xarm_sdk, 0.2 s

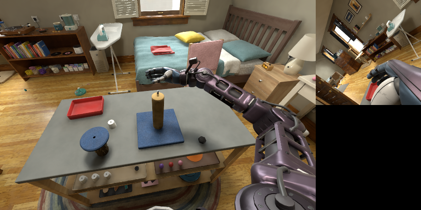R 534 -147 1119, -6 100 -5, 99 5 -10, 70, tips 12 -2 105, 18 80 106, 3 81 105, -11 81 102, -23 82 89. Base. Camera 107 -30 1392, 68 -23 -70, -33 -95 -1
arm.set_servo_cartesian([533.7, -147.3, 1118.6, -117.3, -83.4, 30.3])
arm.set_gripper_position(736)
arm.move_thumb(12.4, -1.9, 104.8)
arm.move_index(17.5, 80.5, 105.6)
arm.move_middle(3.3, 80.5, 105.5)
arm.move_ring(-10.6, 81.3, 102.4)
arm.move_little(-23.2, 81.6, 89.1)
base.move(0.0, 0.0, 0.0)

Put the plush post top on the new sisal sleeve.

arm.set_servo_cartesian([535.7, -121.3, 1142.2, -66.7, -78.3, -21.1])
arm.set_gripper_position(741)
arm.move_index(17.6, 81.1, 105.6)
arm.move_middle(3.3, 80.7, 105.5)
arm.move_ring(-10.6, 81.4, 102.4)
arm.move_little(-23.1, 81.7, 89.3)
base.move(0.2, -0.1, 0.0)
